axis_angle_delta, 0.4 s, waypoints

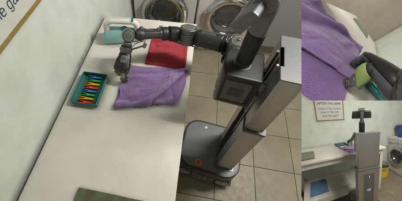R 584 21 641, 12 5 -99, -14 99 3, 44, tips 16 20 114, 25 80 114, 7 80 114, -12 46 63, -26 44 58. Camera 191 685 1560, 20 -51 -84, -95 -32 -3

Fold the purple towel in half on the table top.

position: 0.0 0.1 -0.3; rotation: -0.98 0.19 -0.01 0.1; gripper: 3.7; thumb: 0.1 0.6 0.0; index: 0.0 -0.5 0.0; middle: 0.0 -0.5 0.0; ring: 0.0 0.0 -0.1; little: 0.0 0.0 0.0
